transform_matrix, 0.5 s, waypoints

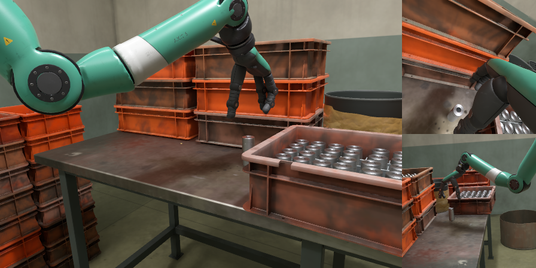R 732 224 165, -5 10 -99, 89 45 0, 105, tips 22 -7 153, 28 127 154, 5 110 154. Camera 447 -495 289, 20 95 -24, 98 -22 -4
matrix: -0.448 0.893 -0.047 0.732 0.888 0.450 0.098 0.224 0.108 0.002 -0.994 0.165; gripper: 0.105; thumb: 0.022 -0.007 0.153; index: 0.028 0.127 0.154; middle: 0.005 0.110 0.154

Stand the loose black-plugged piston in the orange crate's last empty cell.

matrix: -0.448 0.893 -0.046 0.732 0.888 0.450 0.098 0.224 0.108 0.003 -0.994 0.165; gripper: 0.119; thumb: 0.022 -0.014 0.152; index: 0.030 0.130 0.153; middle: 0.006 0.131 0.154
